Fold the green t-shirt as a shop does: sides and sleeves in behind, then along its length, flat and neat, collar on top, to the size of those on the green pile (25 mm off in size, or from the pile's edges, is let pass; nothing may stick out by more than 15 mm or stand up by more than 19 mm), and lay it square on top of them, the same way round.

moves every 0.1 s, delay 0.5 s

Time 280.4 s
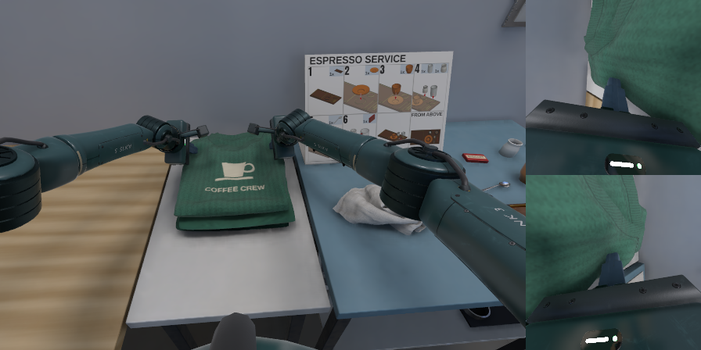C541 R508616416480573566492432573000e552559315 L448615411515572567499568427000e421551306 E495542

hold
hold
hold
hold
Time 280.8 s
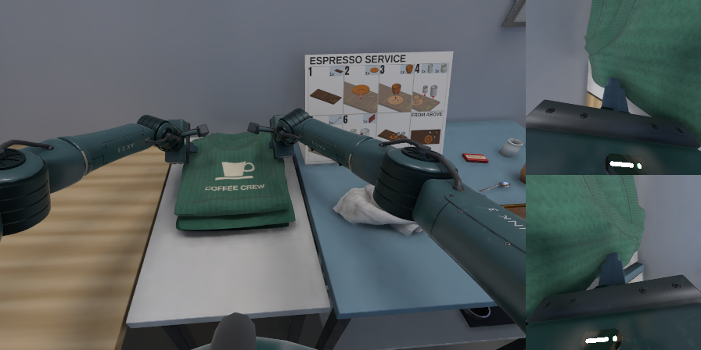C541 R508616418480572566492432573000e548559315 L448616413515572567499568427000e424553306 E495542

hold
R500493499 L500493499
R500485498499500500500 L500485497
R500481497 L500481497499499500500
R500481497499501501500 L501482497
R501481497 L501482497
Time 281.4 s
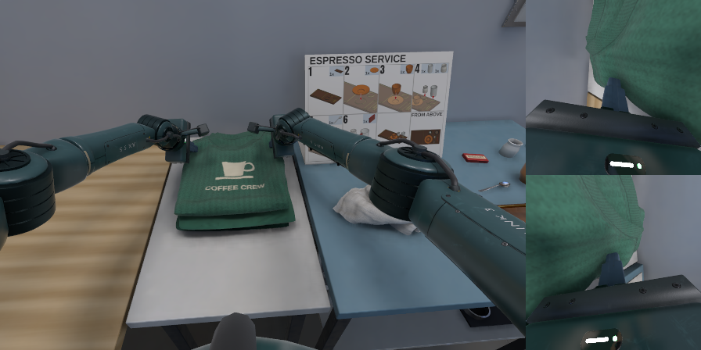C541 R508616418480572566492432573000e548559315 L448616413515572567499568427000e424553306 E495542

R500482495499500500500 L501482495499500500500
R502489487496500499500 L501488486496500500500
R504496478494500499500 L502496477494500500500
R505499474493500500500 L502499473493500500500
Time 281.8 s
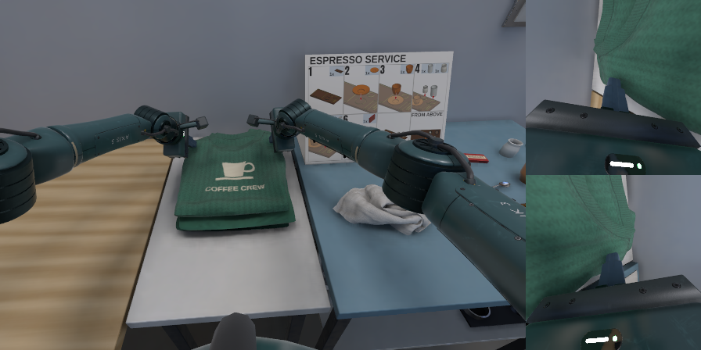C541 R508608417480573565493433574000e554556316 L448608412514573567500568426000e419546306 E495542

R505499474493500500500 L502499473493500500500
R504499474493500499500 L502499473493500500500e488484495
R504500475494500499500 L502500475493501500500
R503505484496500500500 L502504484
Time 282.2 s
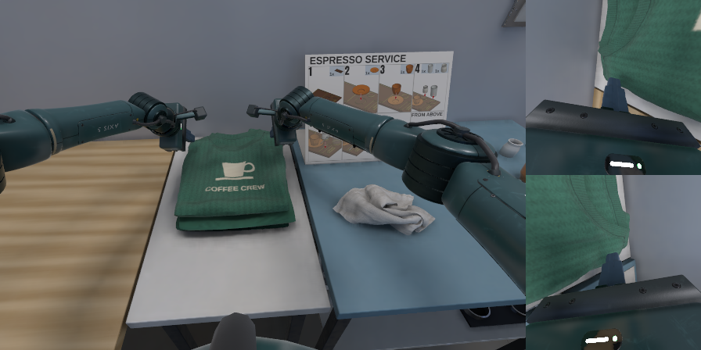C541 R508603412480576562493436576000e559553316 L448603407514575564500565424000e416541305 E495542

R501509495 L501510494498500500500
R499512499 L500512499
R499512500 L500512500
R500511499 L500511500
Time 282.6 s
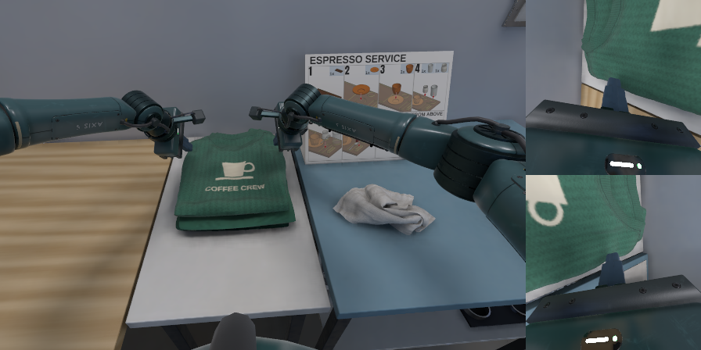C541 R510602399481582554492444583000e571551315 L449602394514582555499556417000e407533301 E495542

R500511499 L500511500
R500512500 L500511499
R500511500 L501511499
R500510499 L501511499
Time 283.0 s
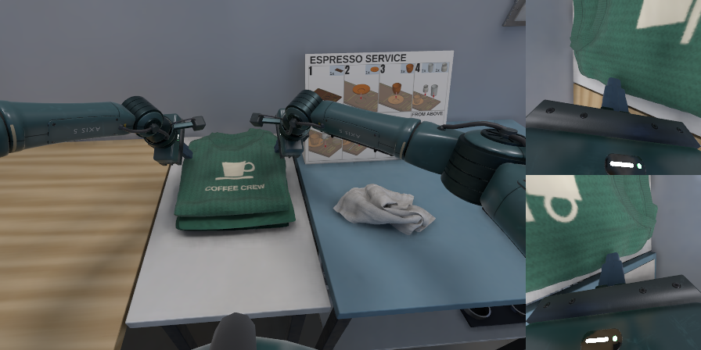C542 R511607398481583552492446584000e572553315 L449607392514583554499554416000e407535301 E495542

R500510499 L500510499
R500507499 L500507500
R500503500 L500503500
hold
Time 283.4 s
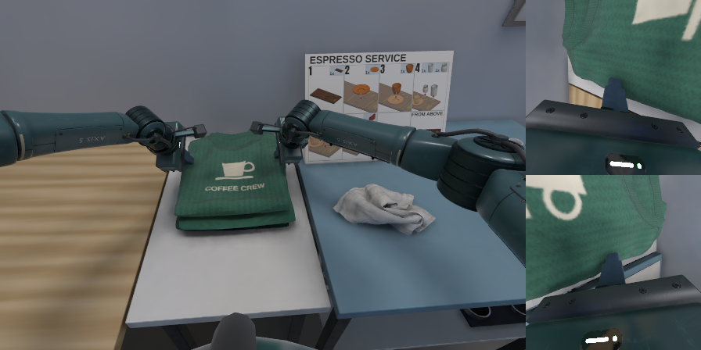C541 R511611398481583552492446584000e571555314 L449611392514583554499554416000e408537302 E495542

hold
hold
hold
hold
